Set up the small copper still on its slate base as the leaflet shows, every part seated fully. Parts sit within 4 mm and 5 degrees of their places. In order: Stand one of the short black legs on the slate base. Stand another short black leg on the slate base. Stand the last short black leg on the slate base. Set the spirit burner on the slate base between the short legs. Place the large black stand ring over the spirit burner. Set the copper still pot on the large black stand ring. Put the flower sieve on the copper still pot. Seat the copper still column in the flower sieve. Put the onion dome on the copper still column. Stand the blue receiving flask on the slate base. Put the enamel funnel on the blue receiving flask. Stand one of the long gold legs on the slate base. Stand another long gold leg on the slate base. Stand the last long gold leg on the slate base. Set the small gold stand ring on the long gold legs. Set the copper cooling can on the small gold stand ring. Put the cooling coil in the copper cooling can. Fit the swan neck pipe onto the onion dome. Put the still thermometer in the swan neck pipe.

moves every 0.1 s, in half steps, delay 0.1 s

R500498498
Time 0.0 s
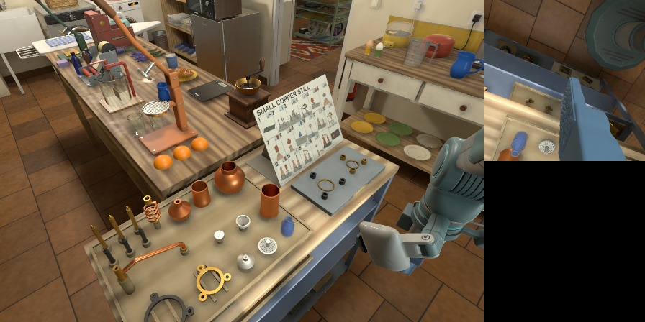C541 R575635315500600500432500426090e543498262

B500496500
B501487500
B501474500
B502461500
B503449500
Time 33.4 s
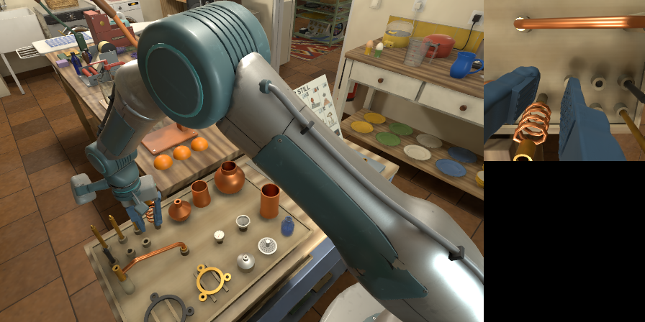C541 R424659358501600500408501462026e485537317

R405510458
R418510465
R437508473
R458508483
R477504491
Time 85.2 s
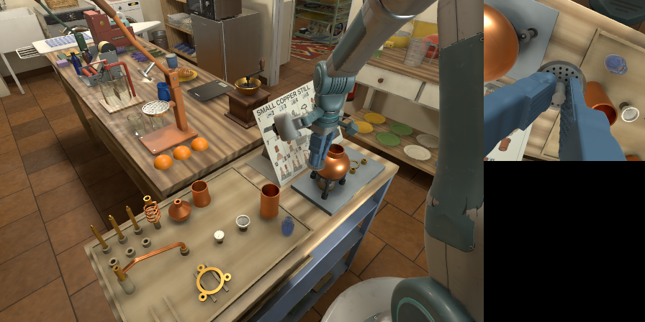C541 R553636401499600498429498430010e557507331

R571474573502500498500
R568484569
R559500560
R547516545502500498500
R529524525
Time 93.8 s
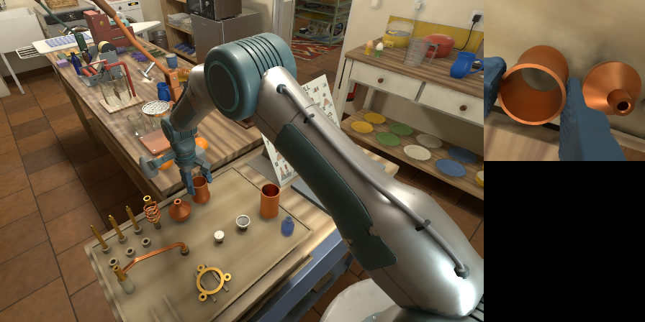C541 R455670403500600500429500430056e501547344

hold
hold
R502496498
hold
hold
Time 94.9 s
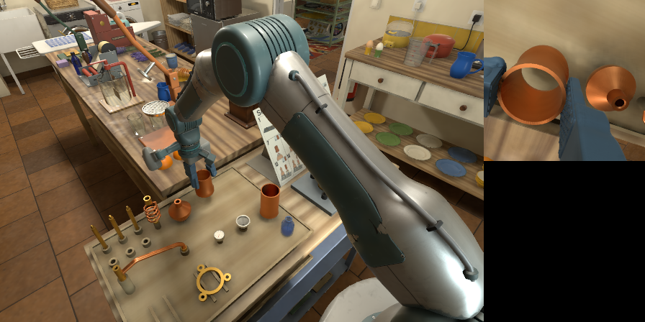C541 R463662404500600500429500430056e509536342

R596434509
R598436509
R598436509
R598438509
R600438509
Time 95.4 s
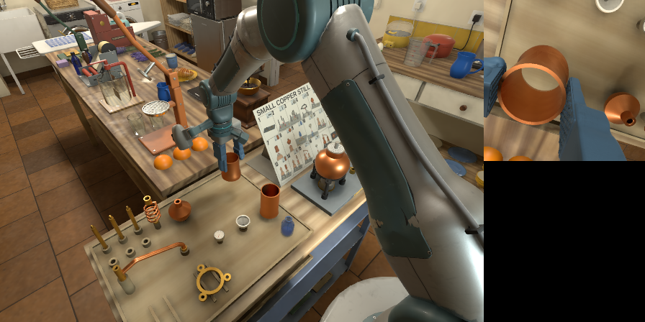C541 R487646406500600500429500430056e525522339

R600440509
R602440509
R602444509
R604446508
R604448508
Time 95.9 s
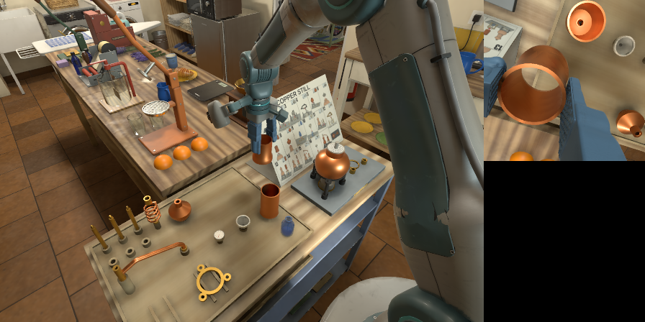C541 R513632409500600500429500430056e540512334

R604448508
R606454508
R608458510
R610464510
R612472509
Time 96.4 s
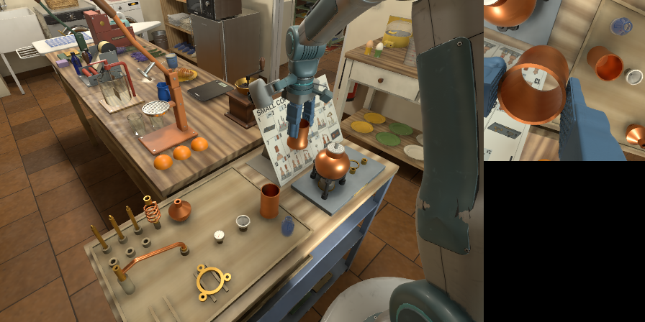C541 R540620412500600500429500430056e552507331

R610490510
R604508510
R581532507
R555548504
R526548499
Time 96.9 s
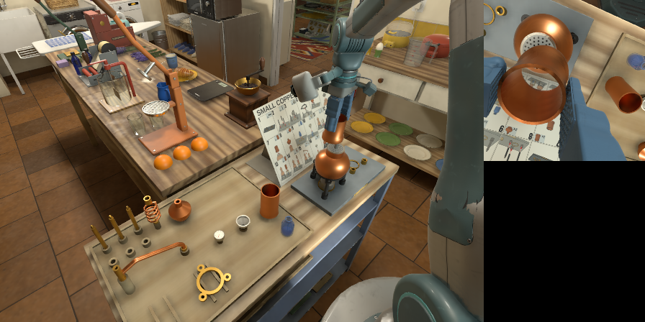C541 R565623415500600499429499430056e562510334

R510534497
R502516496
hold
hold
hold
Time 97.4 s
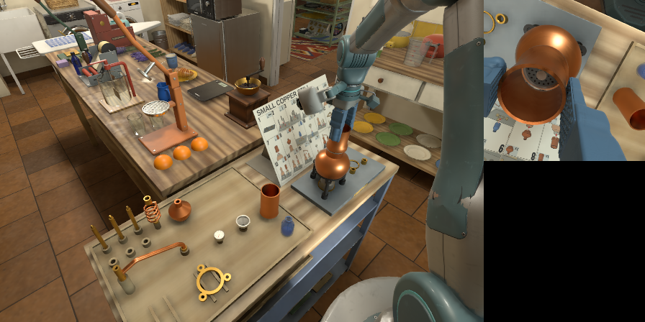C541 R567629415501600499429500430056e562511336

hold
hold
R498498496
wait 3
R502502496
R500508496
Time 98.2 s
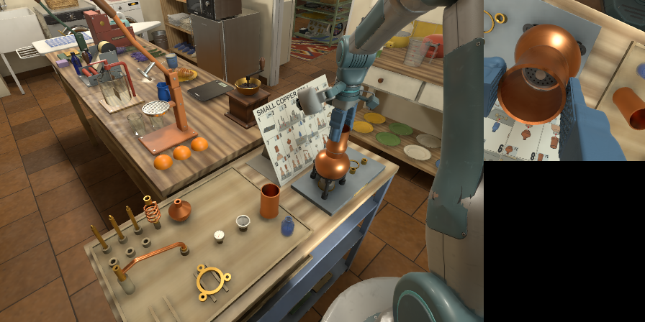C541 R567630415501600499429500430056e562511337

R500512498
R500514498
R502514498
R502512496
hold
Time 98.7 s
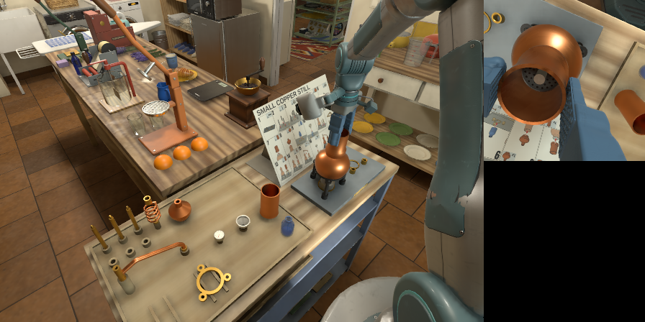C541 R567634415501600499429500430056e562513339

hold
hold
R500500498500500500515
hold
hold
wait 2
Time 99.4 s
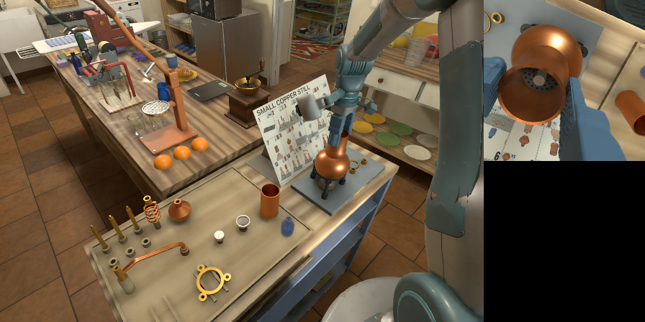C541 R567634415501600500429500430056e562513339

hold
hold
hold
R500496496
R497492494
R497488494
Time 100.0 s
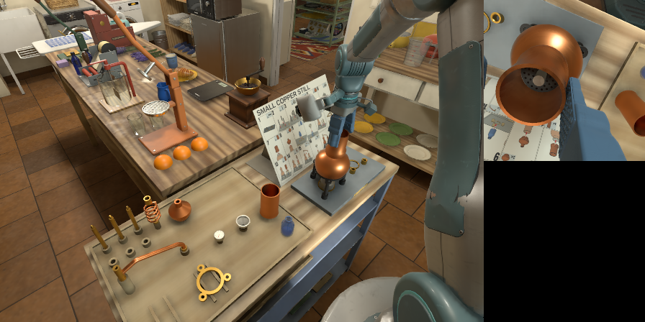C541 R567634415501600499429500430071e562513338

R497472494
R498458496
R491444495
R477442493
R446456484
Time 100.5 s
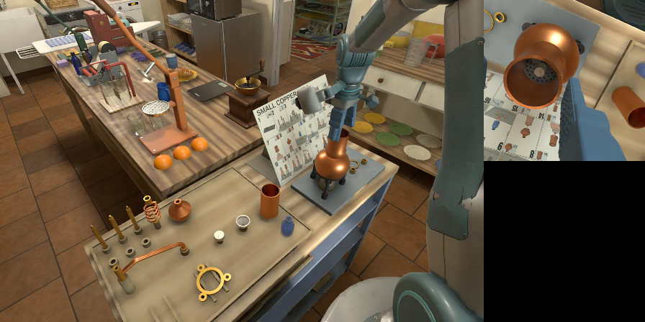C541 R564624414501600500429500430071e561509333

R417476479500500502465
R399496475
R393506476498500502500
R392514474
R394518474
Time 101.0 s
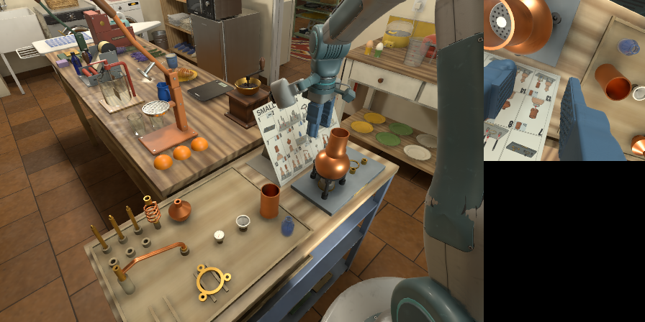C541 R542623410500600499429500430036e551507330

R394522474
R394524474
R395526476498498502500
R397528475
R397530475
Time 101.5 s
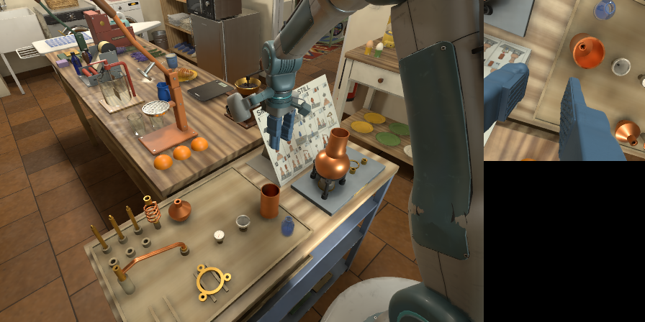C541 R515629404500600498429499429036e538510331

R396532474500500504500
R397532475
R399534475
R399534477498500502500
R399536475
